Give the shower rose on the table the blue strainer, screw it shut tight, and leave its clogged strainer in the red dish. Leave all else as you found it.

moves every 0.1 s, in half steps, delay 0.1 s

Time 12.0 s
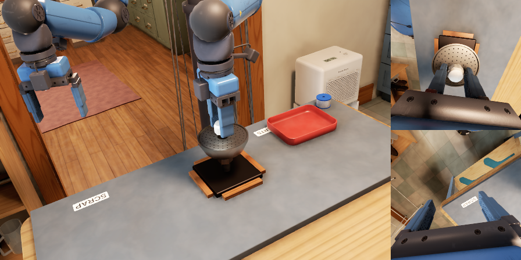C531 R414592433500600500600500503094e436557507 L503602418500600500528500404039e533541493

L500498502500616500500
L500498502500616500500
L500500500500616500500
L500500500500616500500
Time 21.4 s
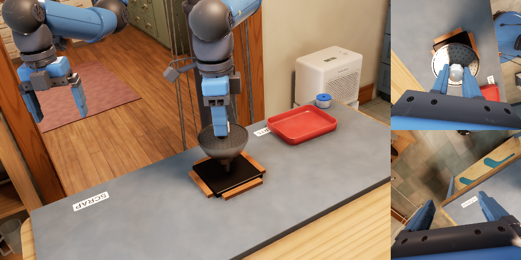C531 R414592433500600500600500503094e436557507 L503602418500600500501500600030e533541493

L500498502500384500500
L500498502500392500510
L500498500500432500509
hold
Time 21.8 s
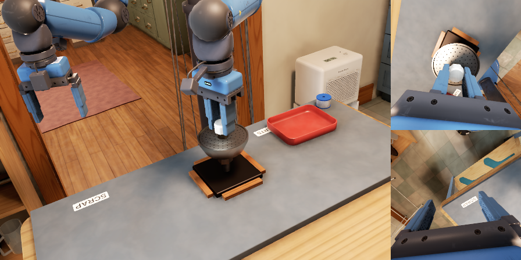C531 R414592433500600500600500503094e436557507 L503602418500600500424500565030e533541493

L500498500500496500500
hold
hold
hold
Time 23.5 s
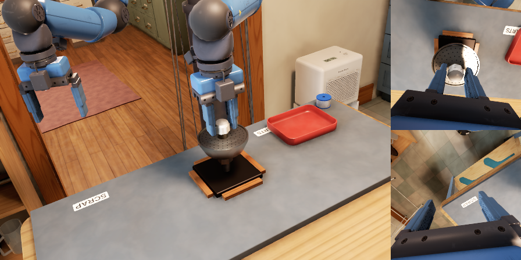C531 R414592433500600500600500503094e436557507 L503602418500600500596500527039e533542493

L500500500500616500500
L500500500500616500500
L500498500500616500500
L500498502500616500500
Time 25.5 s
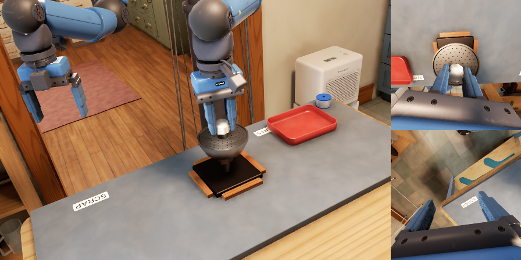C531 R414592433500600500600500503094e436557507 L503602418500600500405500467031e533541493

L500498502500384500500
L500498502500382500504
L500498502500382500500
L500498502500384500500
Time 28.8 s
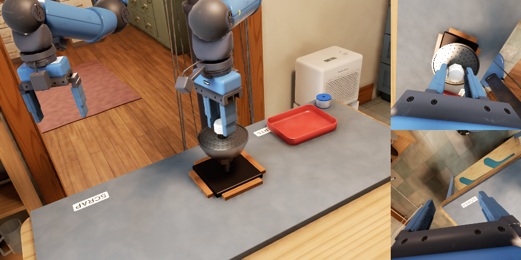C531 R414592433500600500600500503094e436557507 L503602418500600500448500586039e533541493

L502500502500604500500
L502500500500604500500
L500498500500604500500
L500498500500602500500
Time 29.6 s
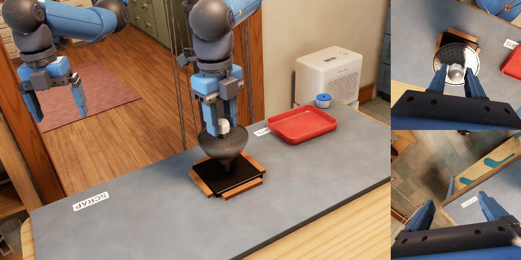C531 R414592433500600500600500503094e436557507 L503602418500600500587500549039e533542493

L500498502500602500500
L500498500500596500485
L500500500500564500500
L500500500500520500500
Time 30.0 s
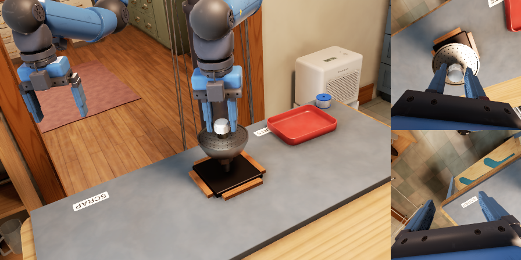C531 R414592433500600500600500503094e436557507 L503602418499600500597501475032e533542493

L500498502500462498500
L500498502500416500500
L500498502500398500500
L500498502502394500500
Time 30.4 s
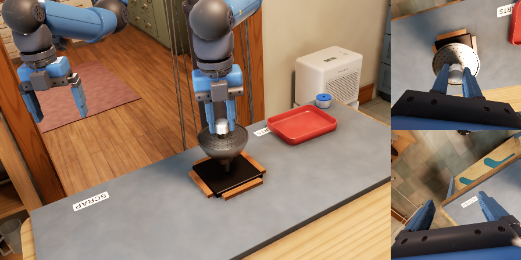C531 R414592433500600500600500503094e436557507 L503602418500600500599500516030e533542493

L500496502500396500500
L500496500500396500500
L500496500500396500500
L500496502500396500500
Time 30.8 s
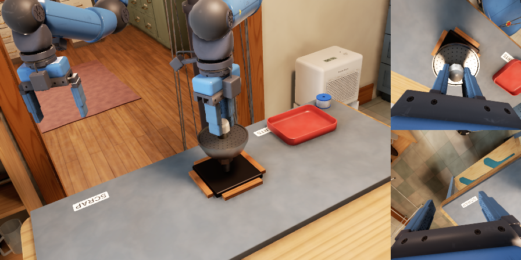C531 R414592433500600500600500503094e436557507 L503602418500600500549500587030e533542493

L500496502500394500500
L500496502500394500500
L500496502500396500500
L500496502500396500500
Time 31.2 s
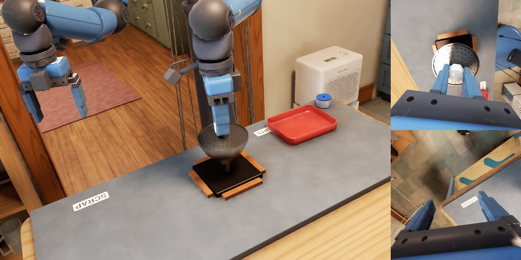C531 R414592433500600500600500503094e436557507 L503602418500600500480500598030e533542493

L500498500500396500500
L500500500500402500500
L500500500500440500500
L500500502500480500500
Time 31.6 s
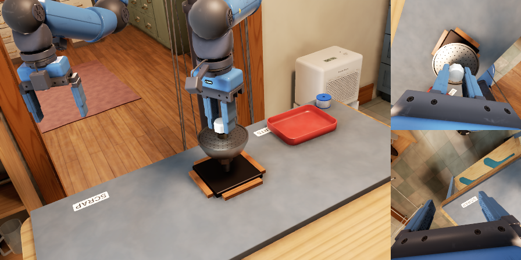C531 R414592433500600500600500503094e436557507 L503601418500600500420500559030e533541493

hold
hold
R530498497500500500460 L500486500
R561496491500500500460 L504474499
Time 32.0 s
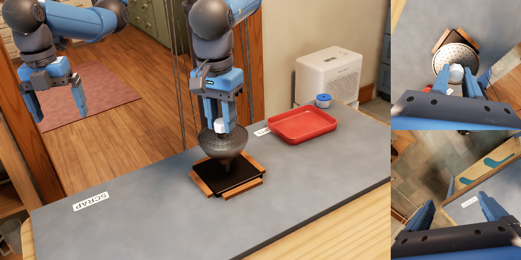C531 R414592433500600500600500503094e436557507 L503601418500600500417500556030e533542493

R585496486500500500460 L521472502
R599496484 L542478505
R603496485500500500460 L568494506
R603496485500500500472 L589512508
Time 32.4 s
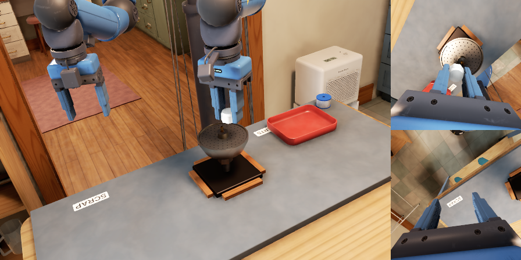C531 R434591430500600500600500503061e442557506 L509596419500600499418500557030e535543494

R603498483 L593528509
R601498483 L589536510
R601500483 L587544508
R601500483 L583550507
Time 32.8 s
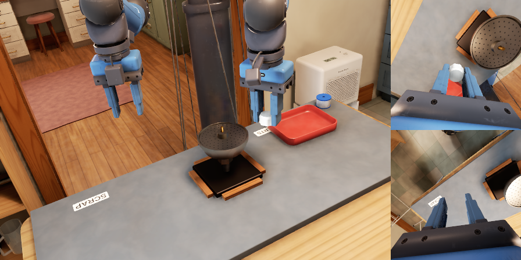C531 R457591426500600500600500503041e451556503 L530603421500600500418500557030e545549498

R600500482 L577558508
R601502483 L570566507
R603504483 L558576506
R601506483 L543580504
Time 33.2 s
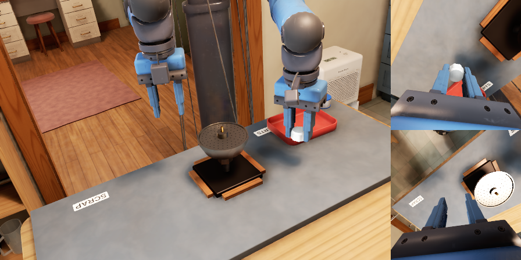C531 R479592422500600500600500503041e460552499 L547617422500600500418500557030e552553502

R598510482 L525570502
R591516485 L508554501
R563522490 L500534500
R533524494 L498514500500500500516
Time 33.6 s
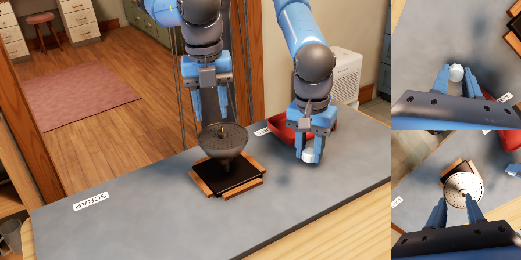C531 R501595419500600500600500503041e471546493 L551631423500600500418500557030e555552500

R512516498 L498504500
hold
hold
R500500500
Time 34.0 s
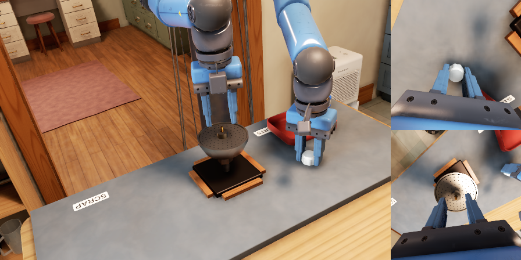C531 R503598418500600500600500503041e473544492 L551632423500600500418500557034e554551499

hold
hold
hold
hold
hold
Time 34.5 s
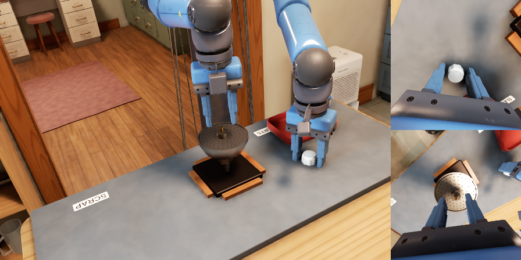C531 R503598418500600500600500503041e473544492 L551633423500600500418500557046e554551499

hold
hold
hold
R500516500
R500534500
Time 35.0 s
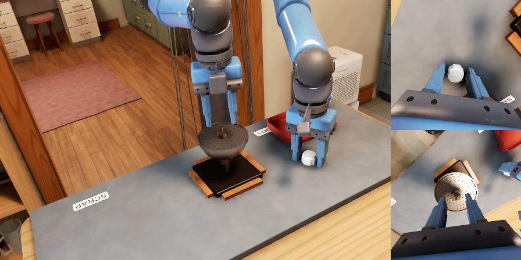C531 R503598418500600500600500503041e473544492 L551633423500600500418500557046e554551499

R500536500
R500530500
R500518500
hold
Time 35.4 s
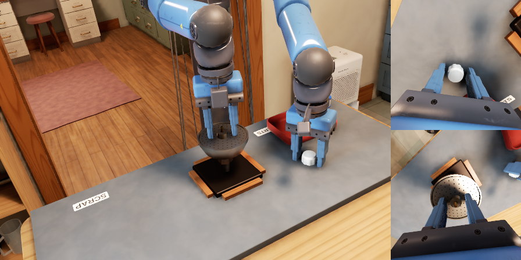C531 R503606418500600500600500503041e473544492 L551633423500600500418500557046e554551499

hold
R500498502500500500477
hold
hold
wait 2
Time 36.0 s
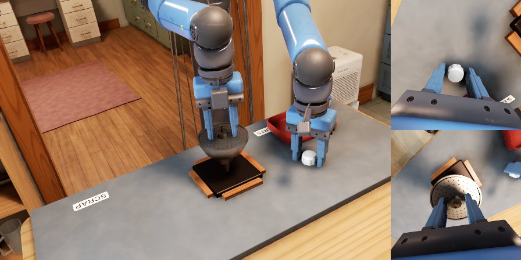C531 R503606418500600500600500503041e473544492 L551633423500600500418500557046e554551499

hold
hold
hold
R498500500500500500494
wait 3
R500486502 L500474500
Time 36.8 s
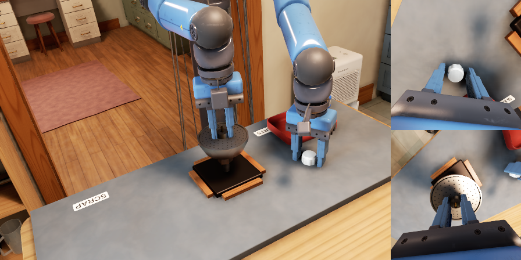C531 R503606418500600500600500503023e473544492 L551633423500600500418500557046e554551499

R500470502 L498448500500500500504
R500460500 L482432499
R496456501 L461422497500502500500
R475460498 L440422497
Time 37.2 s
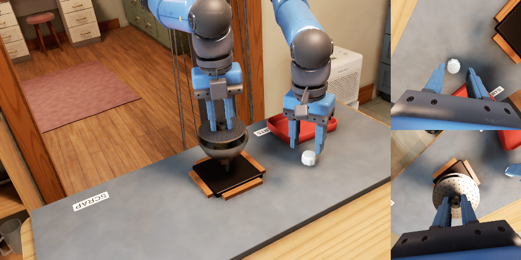C531 R503599418500600500600500503023e473544492 L548621422500600500418500557046e554553502

R450468495 L426428493500502500500
R423480492 L415436491500504500500
R404490487 L409442492
R396498487 L405448491502502500500
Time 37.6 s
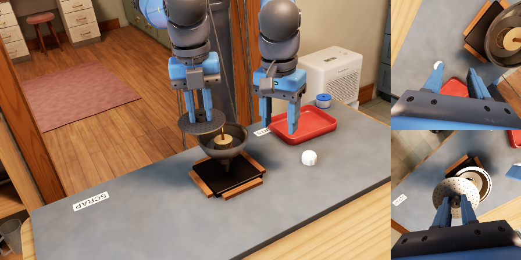C531 R490593417500600500600500503023e468546493 L532605421500600500419500559050e548551500

R396502489 L405454491
R397504491 L405462493500502500500
R398506488 L411474494500504500500
R398508488 L436496496
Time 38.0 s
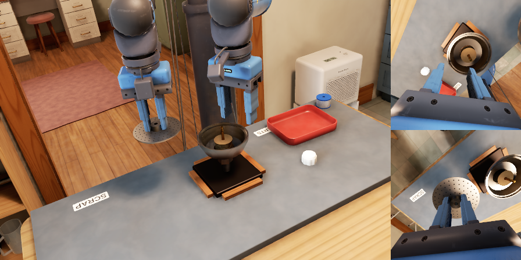C531 R467594414500600500600500503023e458548493 L510596419501600500420500560050e537545495

R402508490 L465516498
R421508490 L488514500
R444504492 L498504500
R471502497
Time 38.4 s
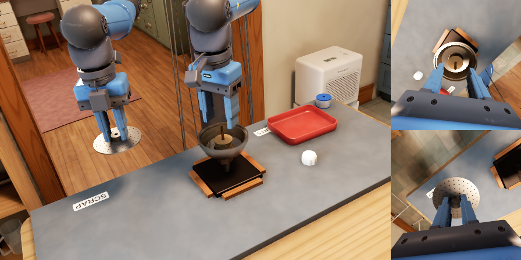C531 R446597411500600500600500503023e448547491 L503598418501600500420500561050e532541492

hold
hold
hold
hold
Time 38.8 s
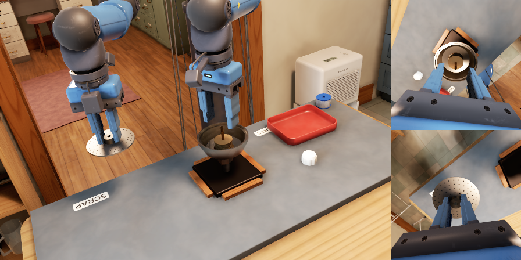C531 R445597411500600500600500503023e447547491 L503598418500600500420500561050e533541492

hold
L502520500
L502538500
L500546502
L500546500
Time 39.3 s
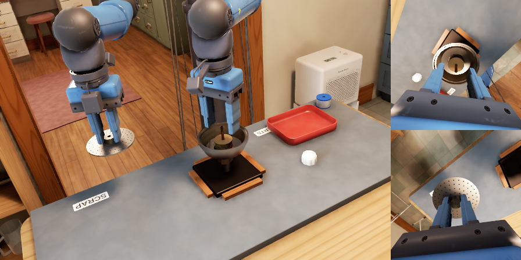C531 R445597411500600500600500503023e447547491 L503602418501600500420500561050e533541492

L500540500
L500530500
L500516500
L500504500
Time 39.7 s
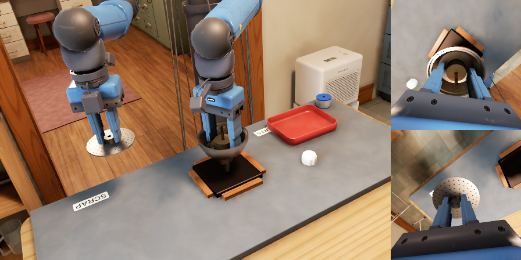C531 R445597411500600500600500503023e447547491 L503611418501600501420500561050e532540491

hold
L500500502500500500486
hold
hold
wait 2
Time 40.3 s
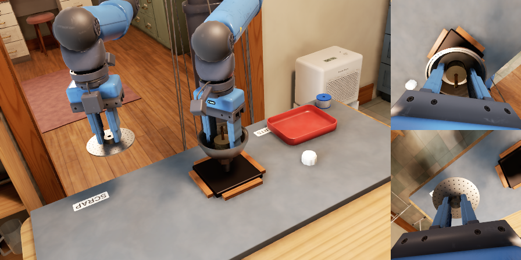C531 R445597411500600500600500503023e447547491 L503612418500600500420500561048e532540491

hold
hold
hold
L500480500
L500462500
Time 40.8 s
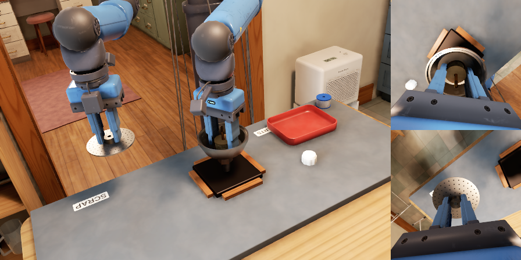C531 R445597411500600500600500503023e447547491 L503612418500600500420500561040e532540491

L500452500
L500448500
L500444502
L503444504
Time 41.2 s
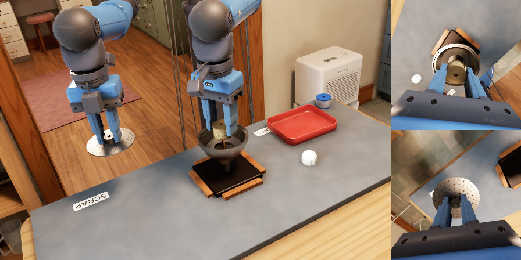C531 R445597411500600500600500503023e447547491 L503601418500600500420500561040e533541492

L519460515
L540480529
L562500548
L578516561
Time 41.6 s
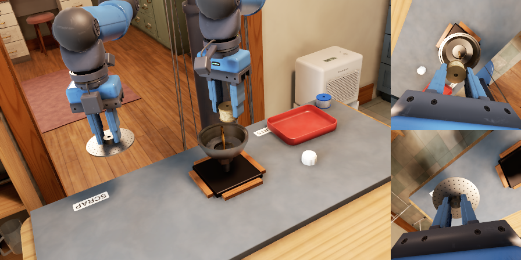C531 R445597411500600500600500503023e447547491 L509593422500600500421500561040e535545496

L583526566500500500500
L583530566
L581534564
L579538563
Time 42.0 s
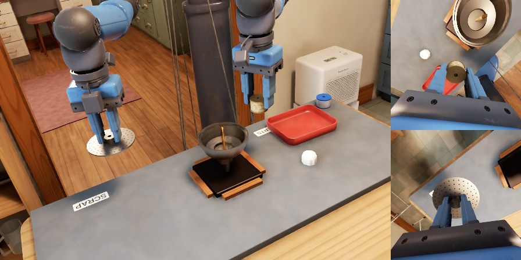C531 R445597411500600500600500503023e447547491 L528599437500600500420500561040e545557511

L578542561
L578544559
L576548559
L569550554
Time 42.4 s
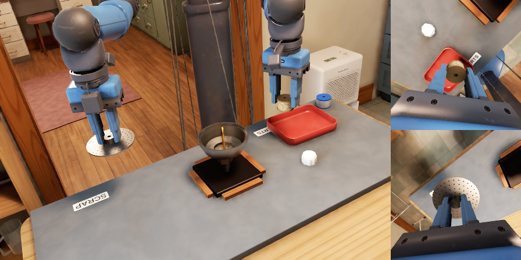C531 R445597411500600500600500503023e447547491 L545609450500600500420500561040e553565527

L550550540
L529544523
L512524510
L502506502
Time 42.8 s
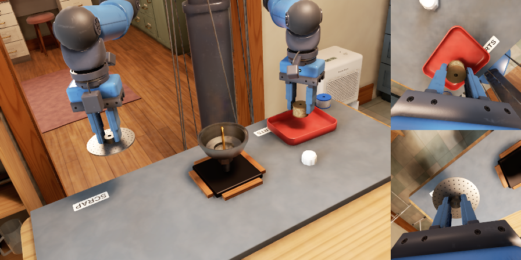C531 R445597411500600500600500503023e447547491 L555619458500600500420500561040e556567537

L500500500
hold
L500502502
L500516500
